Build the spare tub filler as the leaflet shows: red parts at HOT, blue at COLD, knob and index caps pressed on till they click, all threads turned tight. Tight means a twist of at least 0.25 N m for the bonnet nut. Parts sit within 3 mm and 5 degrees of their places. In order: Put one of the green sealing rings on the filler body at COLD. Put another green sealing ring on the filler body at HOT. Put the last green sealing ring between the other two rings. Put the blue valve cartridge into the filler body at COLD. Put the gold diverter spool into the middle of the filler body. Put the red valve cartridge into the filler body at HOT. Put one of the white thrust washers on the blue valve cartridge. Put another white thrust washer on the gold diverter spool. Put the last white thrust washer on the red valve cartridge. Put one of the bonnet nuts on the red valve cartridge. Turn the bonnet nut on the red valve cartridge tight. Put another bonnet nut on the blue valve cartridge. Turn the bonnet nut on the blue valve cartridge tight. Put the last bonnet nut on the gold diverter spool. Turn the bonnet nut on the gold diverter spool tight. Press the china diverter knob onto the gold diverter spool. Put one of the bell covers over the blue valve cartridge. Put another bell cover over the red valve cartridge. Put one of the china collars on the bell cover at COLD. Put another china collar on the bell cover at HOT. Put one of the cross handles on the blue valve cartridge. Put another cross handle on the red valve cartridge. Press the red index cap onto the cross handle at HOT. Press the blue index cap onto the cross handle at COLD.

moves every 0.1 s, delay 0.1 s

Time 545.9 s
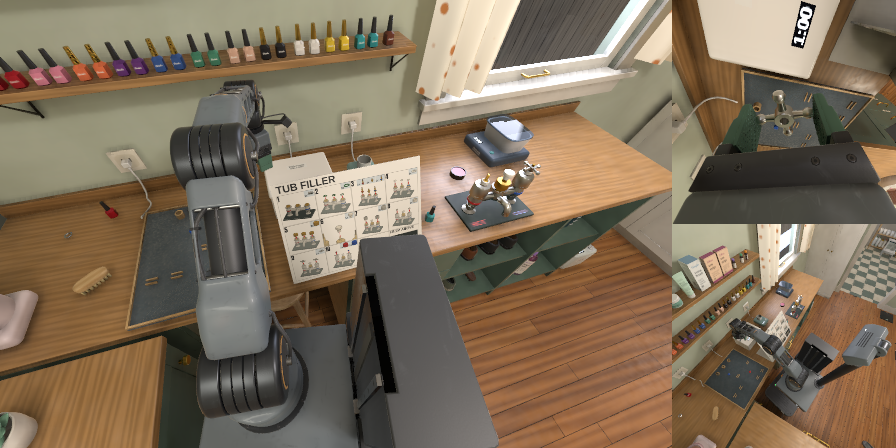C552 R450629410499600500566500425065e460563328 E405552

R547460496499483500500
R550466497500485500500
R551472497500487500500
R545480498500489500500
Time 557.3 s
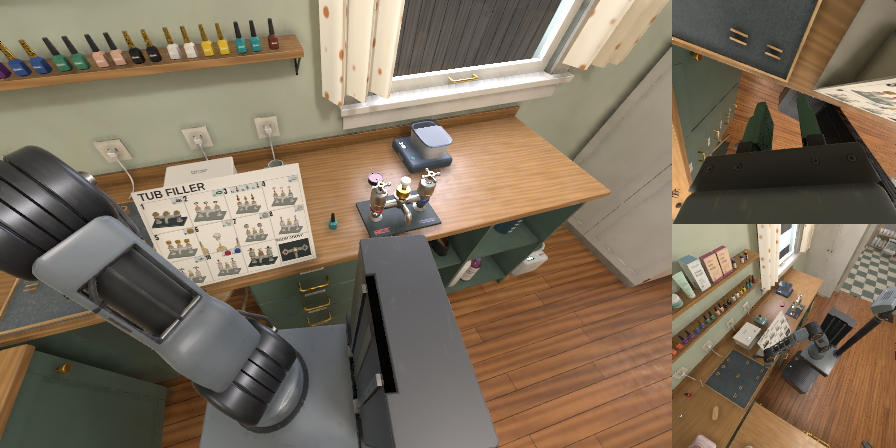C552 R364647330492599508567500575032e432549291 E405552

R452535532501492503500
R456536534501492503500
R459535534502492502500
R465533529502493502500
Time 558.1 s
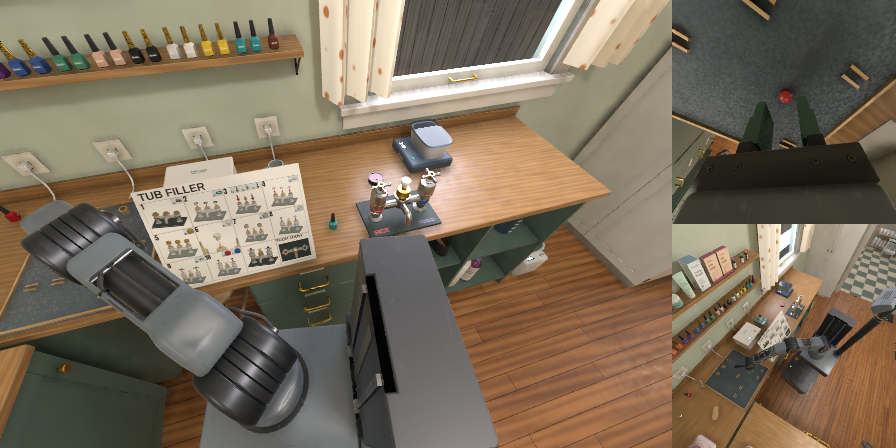C552 R335673351487599508552500585032e407586307 E405552

hold
R500501501
hold
hold
hold
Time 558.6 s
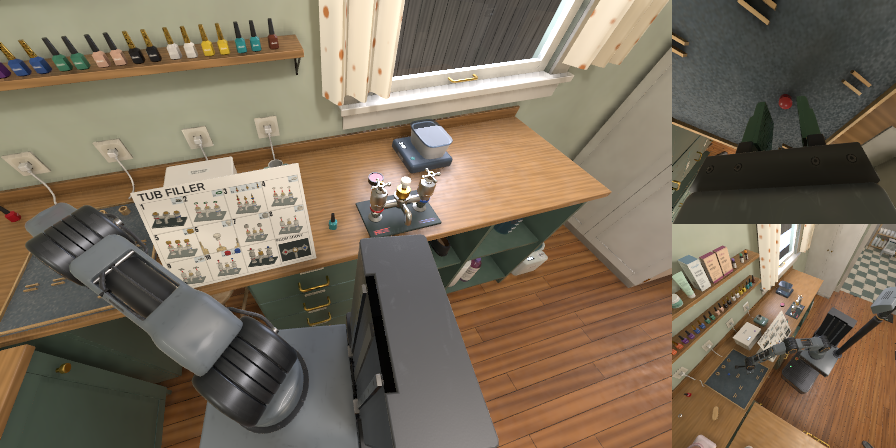C552 R334675352486599508552500586032e406588308 E405552

hold
R500509500
R500517501
R499519501
R499514501
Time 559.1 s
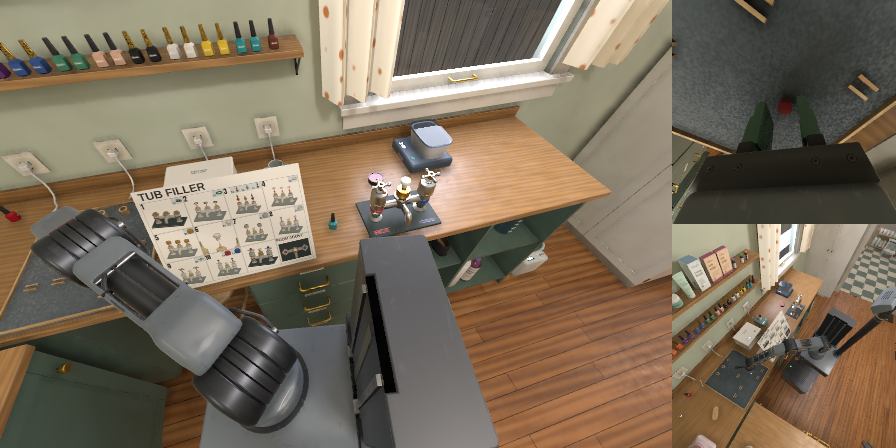C552 R334680352486599508552500586032e406590308 E405552

R500508500
hold
hold
R500500500500500500468
hold
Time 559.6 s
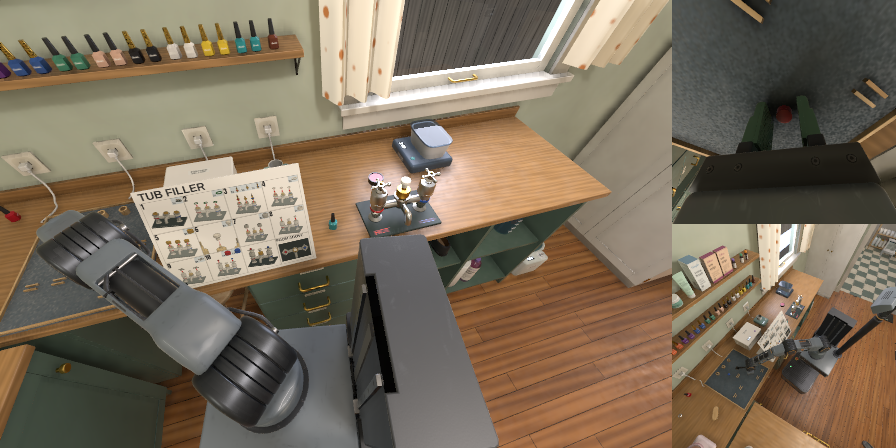C552 R334682352486599508552500586032e405593309 E405552

hold
hold
hold
hold
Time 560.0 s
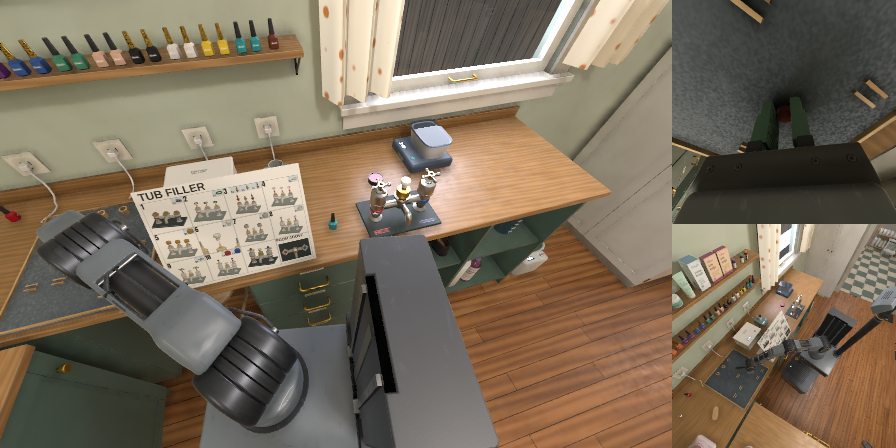C552 R334682352486599508552500586018e405593309 E405552

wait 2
R503491498
R507481494500501500500
R517470486
R528464478500502500500
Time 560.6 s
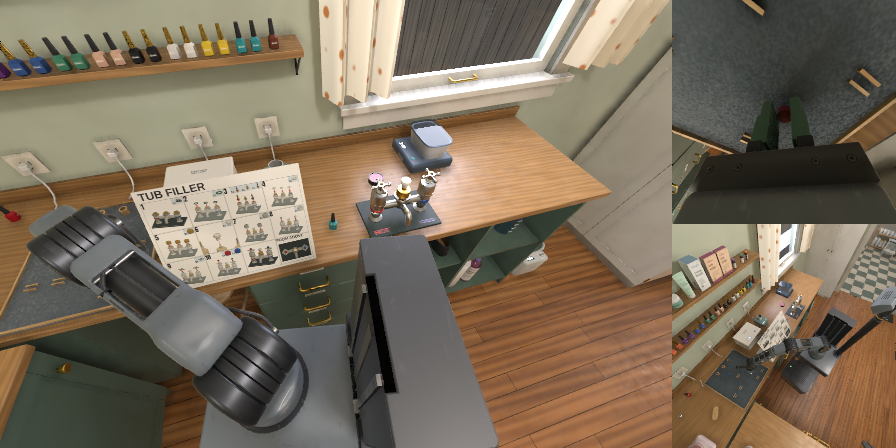C552 R336677350486599509553500585018e406588308 E405552

R535459473500503500500
R539456472499503499500
R542456473499503499500
R545458476499504499500
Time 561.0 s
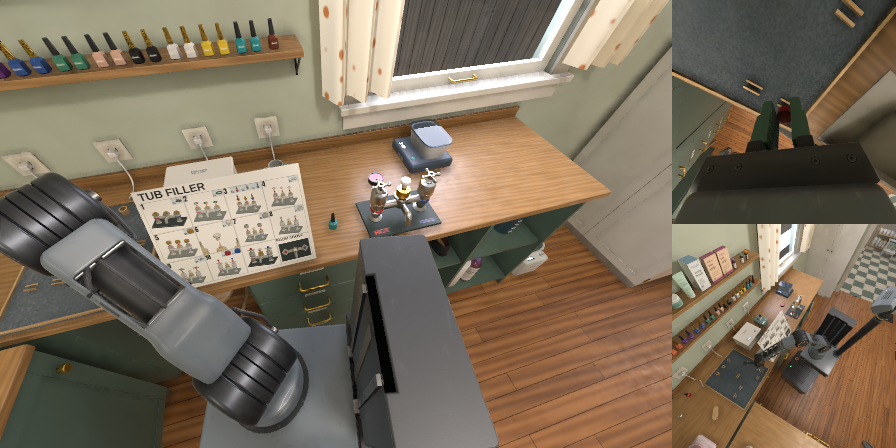C552 R349662341485598509555500583018e417565300 E405552

R551462483500505499500
R556466491500505499500
R559471499499506499500
R562476505499507499500
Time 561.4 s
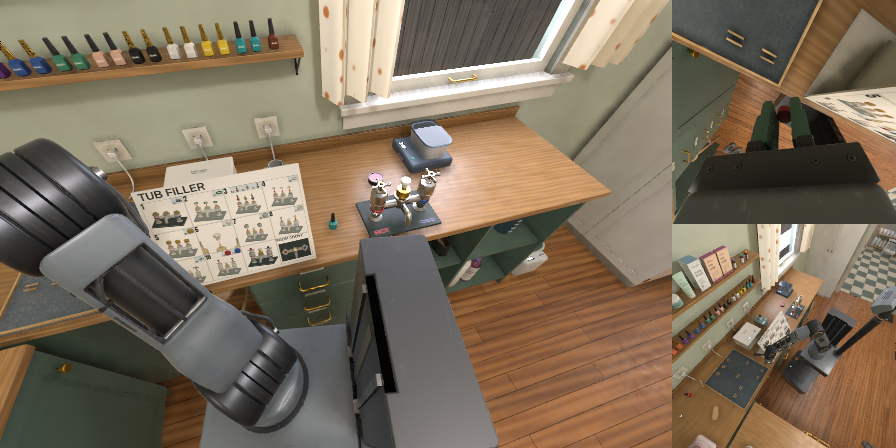C552 R373644333486599510561500579018e435547291 E405552

R563482511500508499500
R563486515500508499500
R563488519500508499500
R563491521500508499500
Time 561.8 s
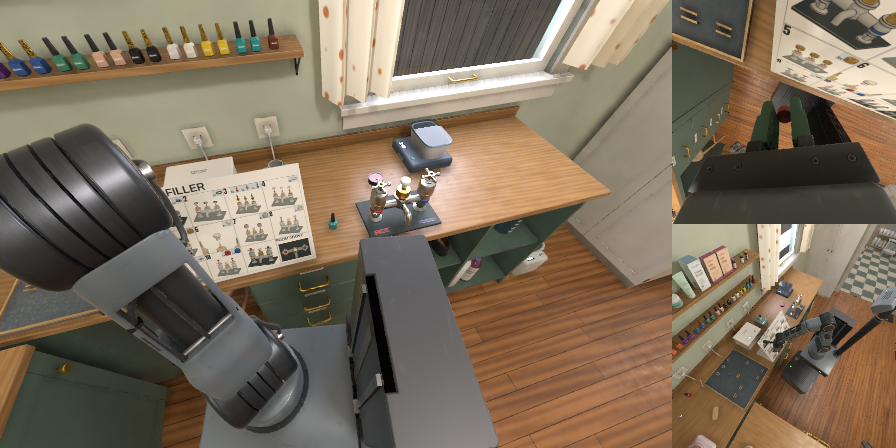C552 R400636337487599511570501572018e454539284 E405552

R563492522500508499500
R563492523500508499500
R563492523500508499500
R563492523500509499500
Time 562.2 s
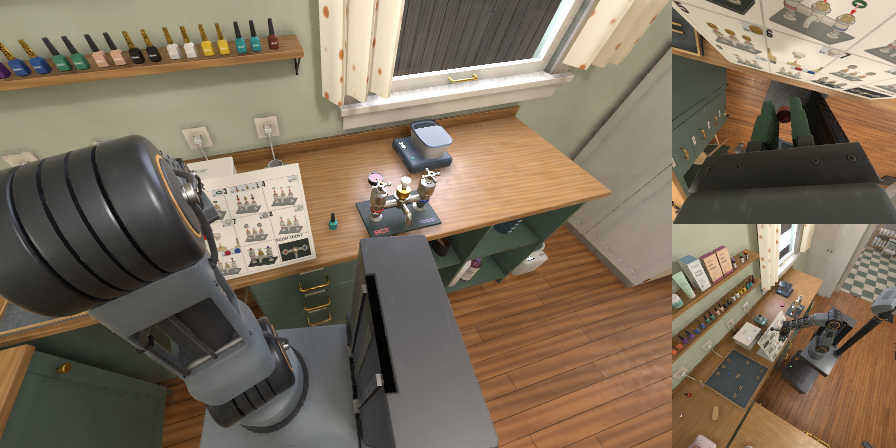C552 R426633346488599512577501563018e464536278 E405552

R563492523500509499500
R564492523500508499500
R563493524500508499500
R563494525501508499500
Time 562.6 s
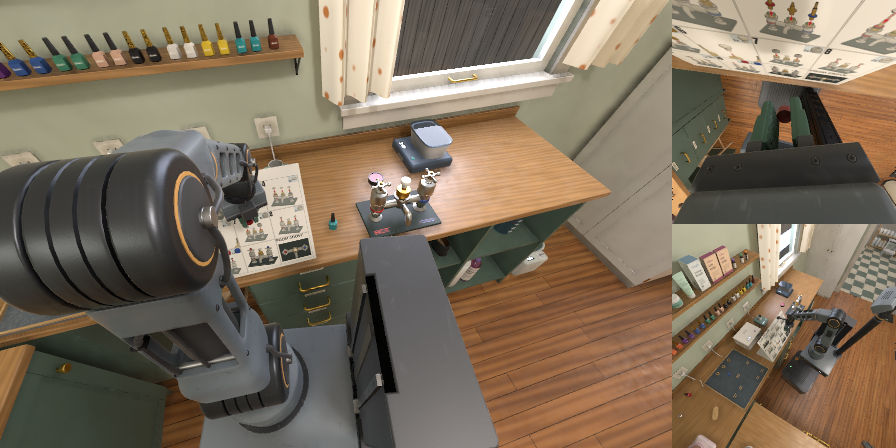C552 R453629355490599513585502553018e468536277 E405552

R563495526500508499500
R563496527500508499500
R562499529500508499500
R561501530500508499500
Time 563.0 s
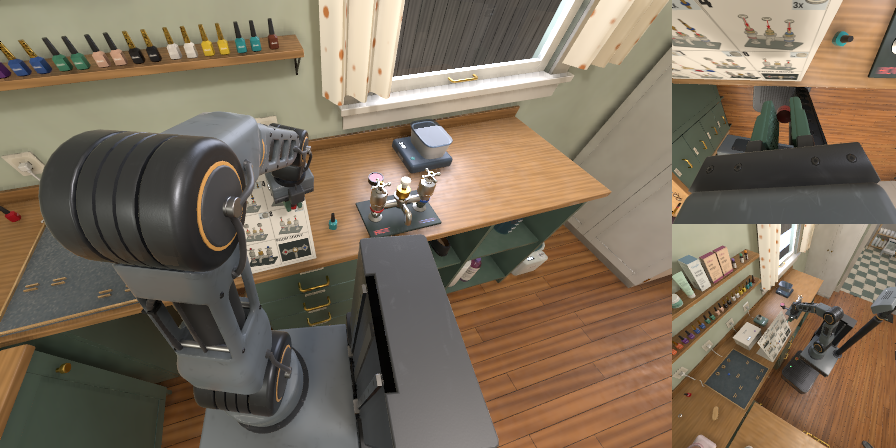C552 R479628366491599514590502543018e471537284 E405552

R561503532500507499500
R561504533501507499500
R559506535501507499500
R557508536500507499500
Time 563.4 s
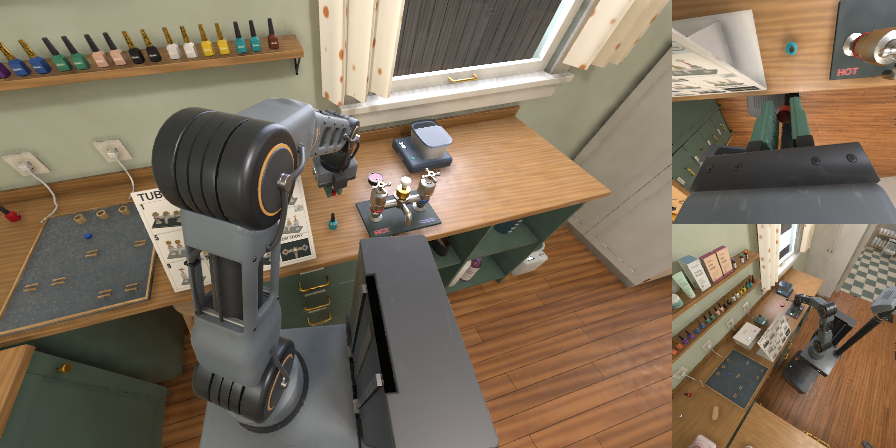C552 R504629379493599515594501534018e479542298 E405552

R556510536500507499500
R555510534501506500500
R549508530501505500500
R540507525500505499500
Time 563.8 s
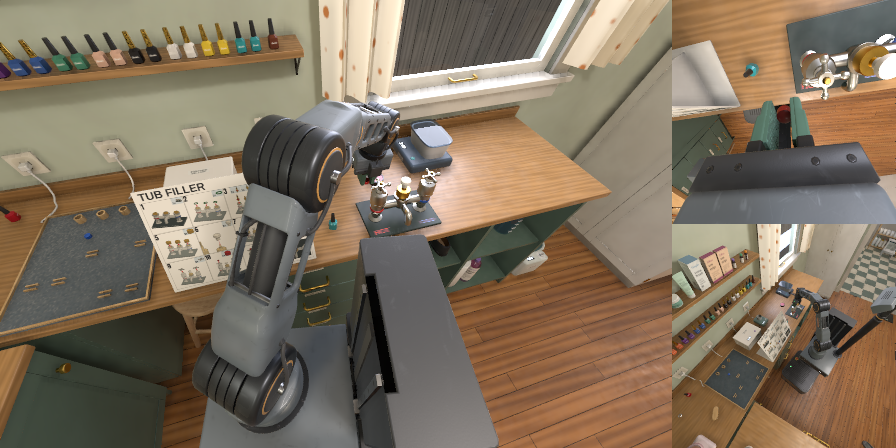C552 R527633393494599516597502525018e491553313 E405552

R527506518
R517505511501502499500
R509503505
hold
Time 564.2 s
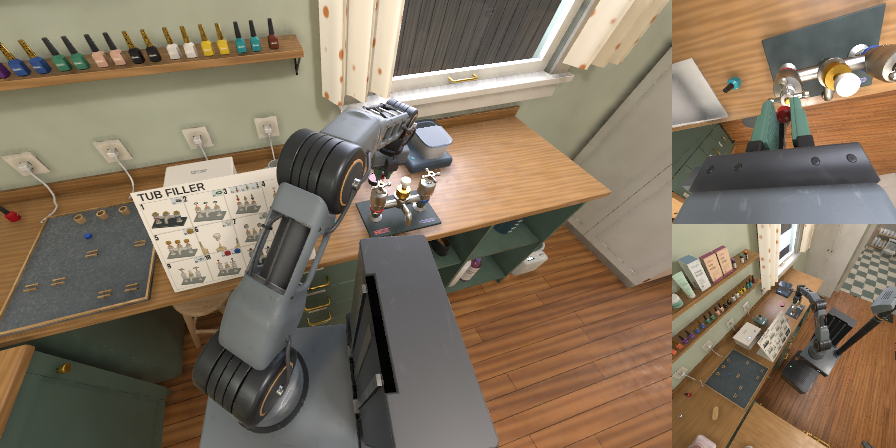C552 R538635400496599516598501521018e498562321 E405552

hold
hold
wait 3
R500506500
R500511500
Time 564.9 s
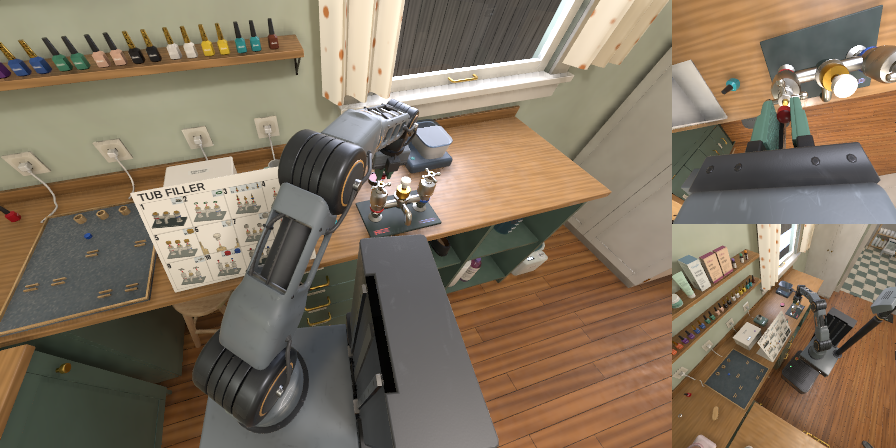C552 R538635400496599516598500521018e499563321 E405552

R500511500
R500508500
R500507500
R500506500
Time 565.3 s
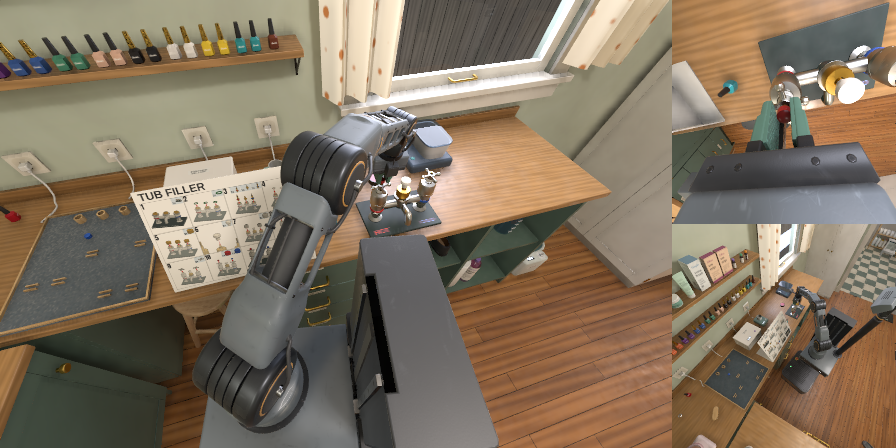C552 R538640400496599516598500521018e499564322 E405552

hold
hold
hold
R500503500
R500506500
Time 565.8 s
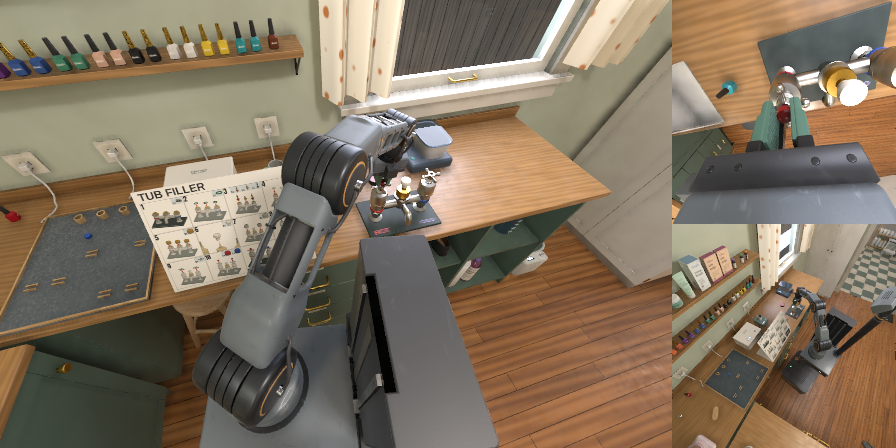C552 R538641400496599516598500521018e500564322 E405552

R500507500
R500508500
hold
hold
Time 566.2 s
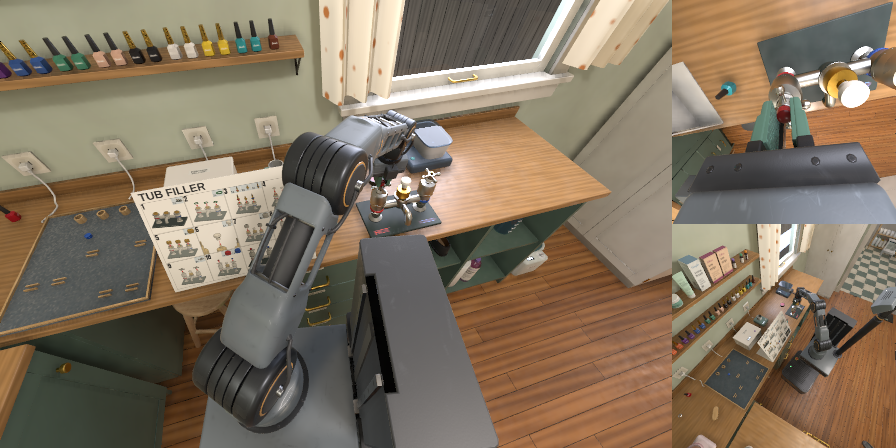C552 R538642400496598517598500521018e500565323 E405552

R500505500
R500502500
R500499500
R500497500
hold
R501496500
R500496500
hold
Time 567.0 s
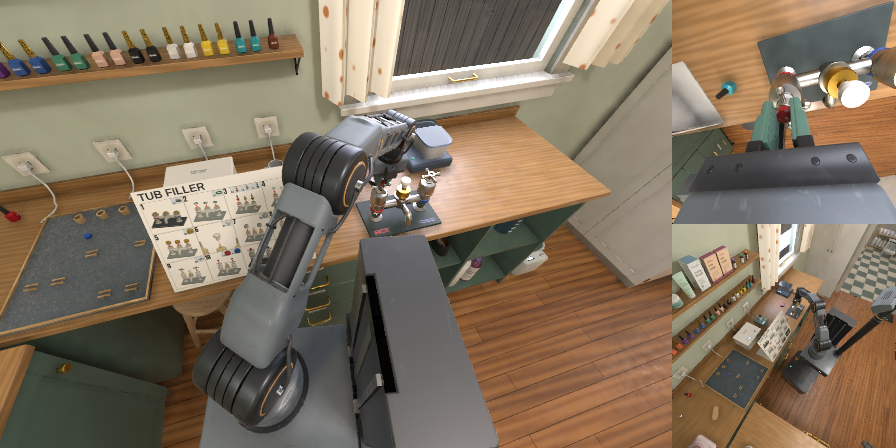C552 R538642400496599516598501521018e500565322 E405552

R500497500500500500500
R500498500
R500499500500500500513
hold
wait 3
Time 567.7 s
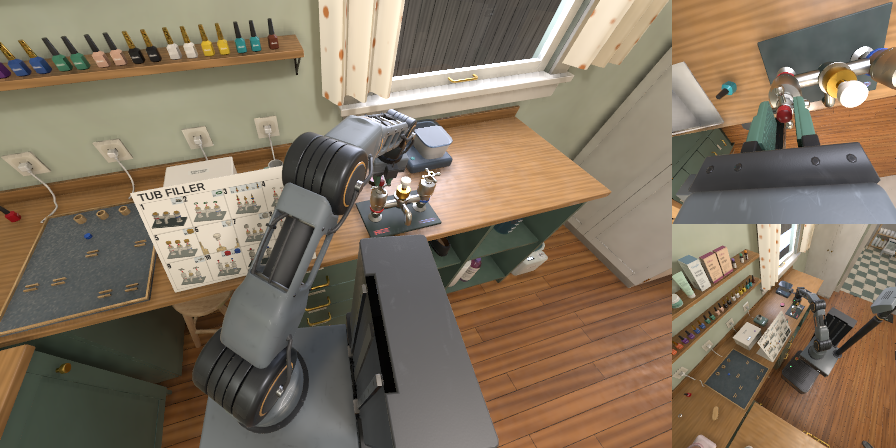C552 R538641400496599516598501521025e500565323 E405552

hold
hold
hold
R498492500
R494483500
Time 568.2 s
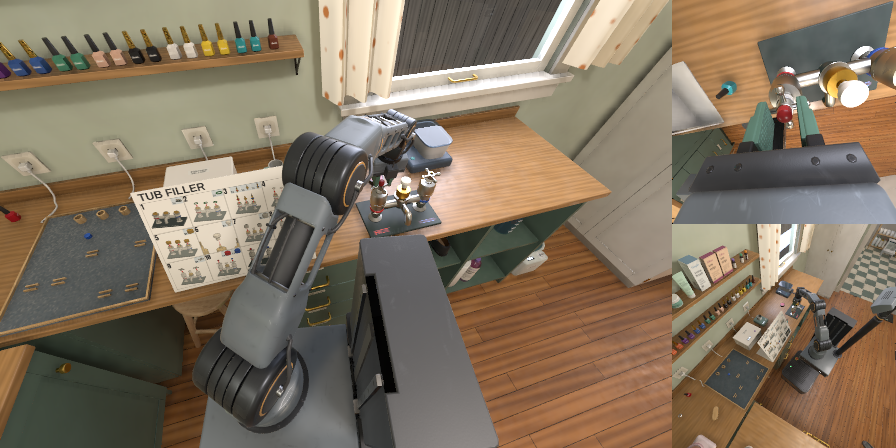C552 R538642400496599516598501521031e500565323 E405552

R478477500500498500500
R461475500500496500500
R450472500500494500500
R446470499500494500500
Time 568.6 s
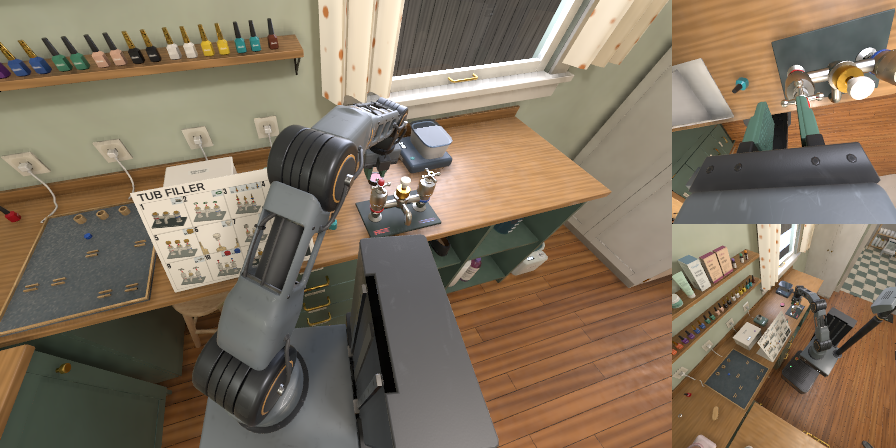C552 R529633400495599516597501524031e494559320 E405552

R445469499500494500500
R444469500500494501500
R445469500500494501500
R448471500499494500500
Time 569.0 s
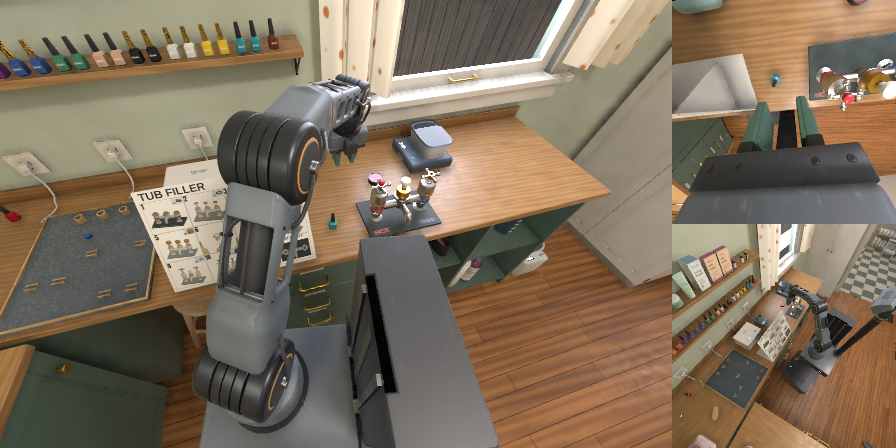C552 R506620400494599516595500532031e483551314 E405552

R455475500499495500500
R463480500500496500500
R475486500500497501500
R484491500500498501500
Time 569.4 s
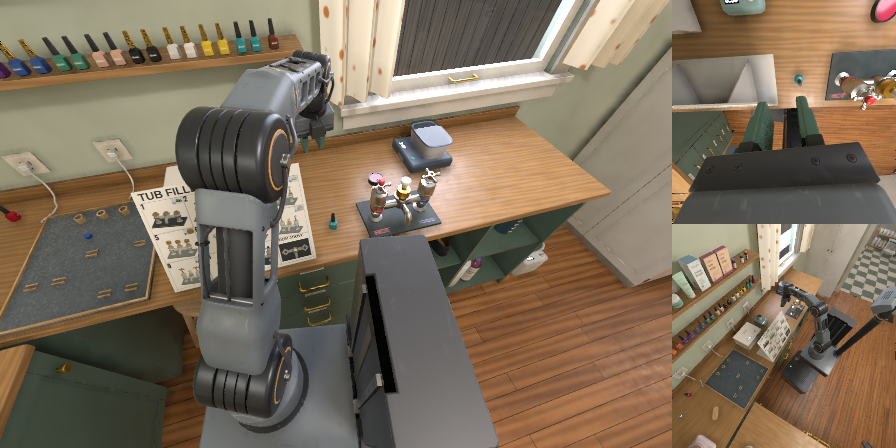C552 R488610400493599515592500538031e476547310 E405552

R492496500
hold
R499500500
hold
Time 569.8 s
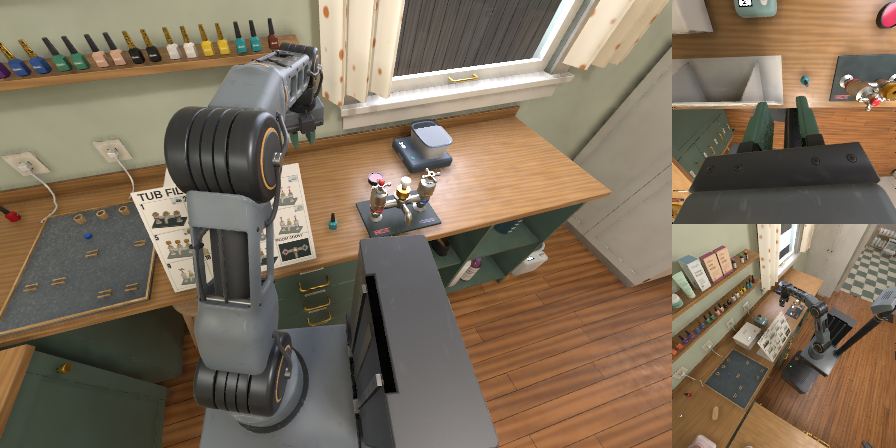C552 R482607400493599515591501541031e475547309 E405552

R500500500
R501500500 B506500501
B517500500
B530500500
B541500500
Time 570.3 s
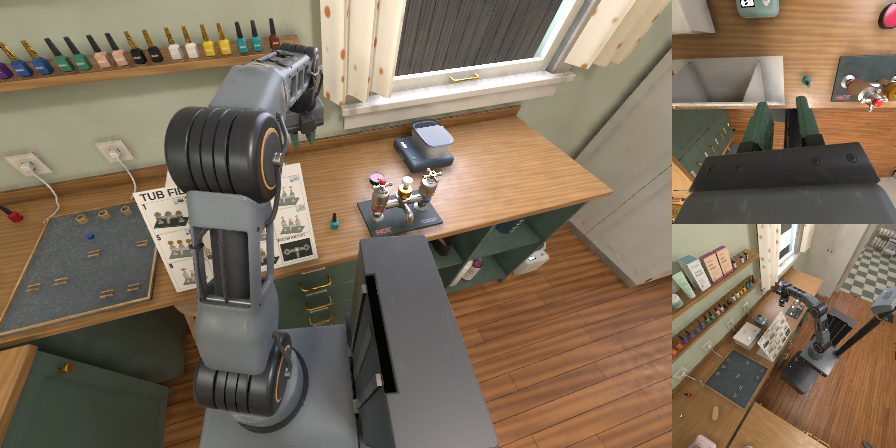C552 R482607400492599515591501541031e474547309 E405552

B550500500
B557500500
B562500499
B565500499
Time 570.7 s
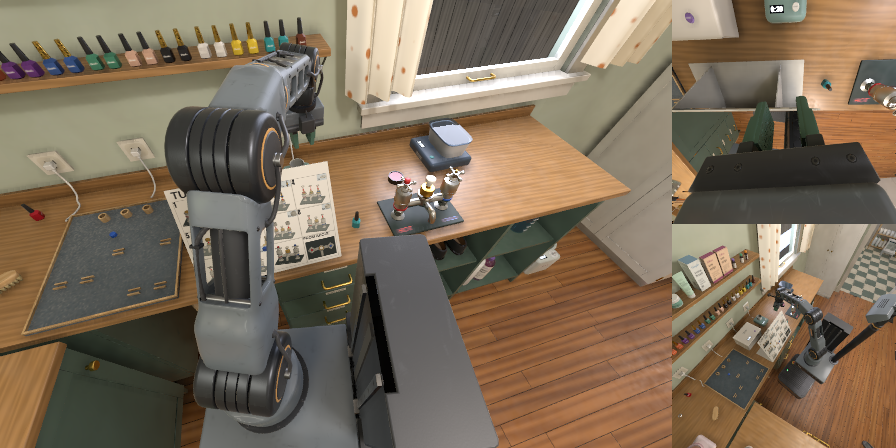C552 R482607400492599515591501541031e474547310 E405552

B566500499
B564500499
B559500499
B551500500
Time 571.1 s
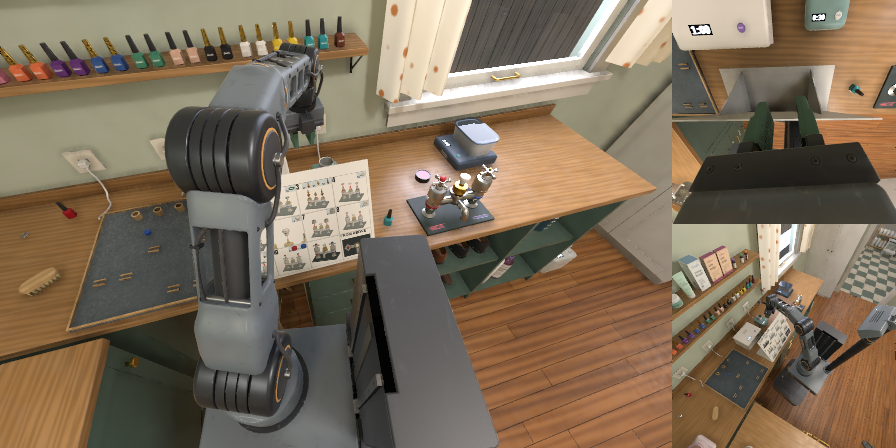C552 R482607400492599515591501541031e475547310 E405552

B542500500
B532500500
B520500500
hold
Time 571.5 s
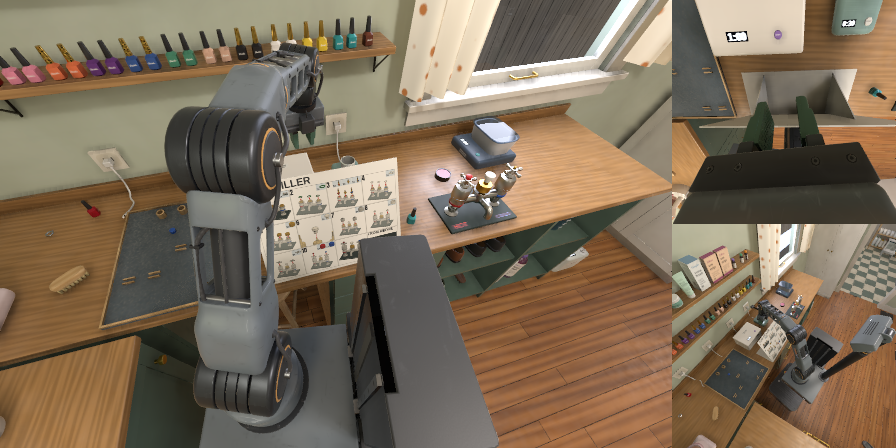C552 R482607400493599515591501541031e475547310 E405552

hold
hold
hold
hold
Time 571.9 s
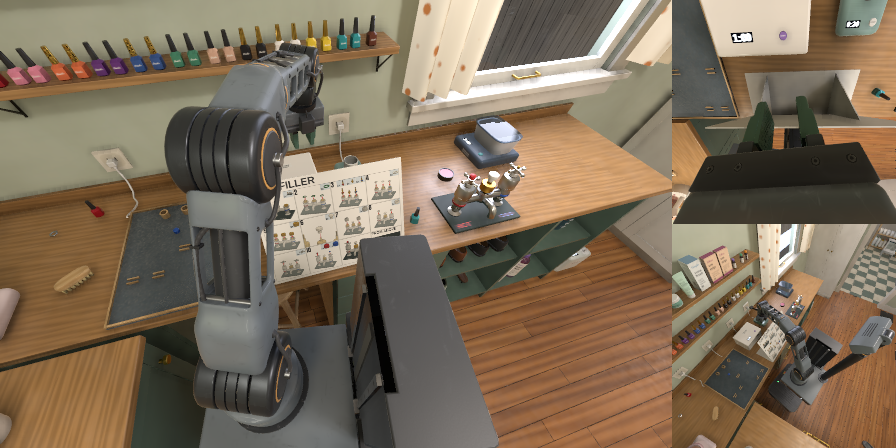C552 R482607400492599515591501541031e474547309 E405552

hold
R491501500
R479503501500499500500
R464506502
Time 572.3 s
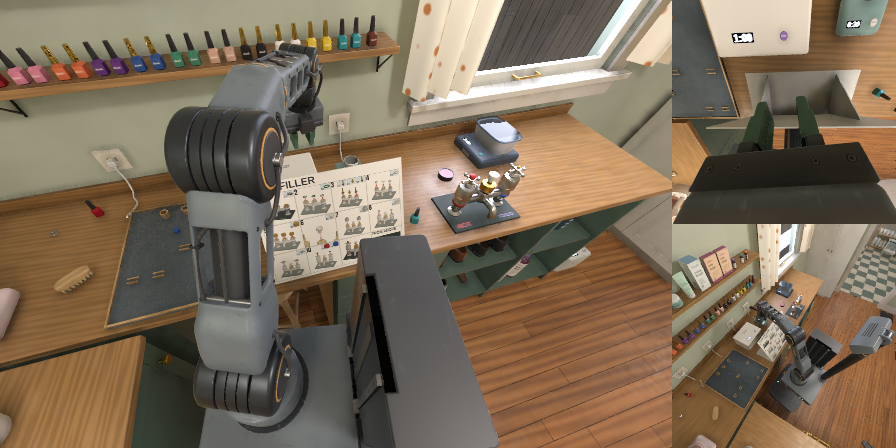C552 R482607400492599515591501540031e474547309 E405552

R452509502500498500500
R443512500500497500500
R439514499500497500500
R440518497500497500500
